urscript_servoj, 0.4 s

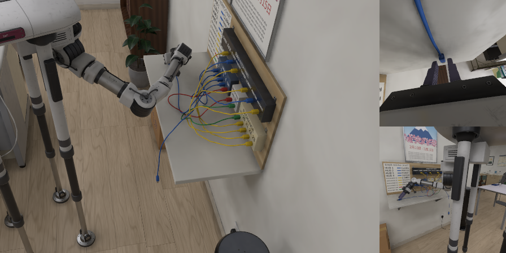R joints 64 67 -84 101 98 -65 -45, 776 42 828, 19 69 -70, -96 27 0, 24. Torso joints 599. Base. Camera -211 -1331 1988, 47 55 -69, 81 -58 8
servoj([1.1135, 1.1619, -1.4700, 1.7559, 1.7182, -1.1411, -0.7873])
rq_move(200)
set_torso([0.599])
set_base([0.000, 0.000, 0.0000])

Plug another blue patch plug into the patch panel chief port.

servoj([1.1108, 1.1515, -1.4791, 1.7497, 1.7051, -1.1360, -0.7918])
set_base([0.000, 0.000, 0.0001])
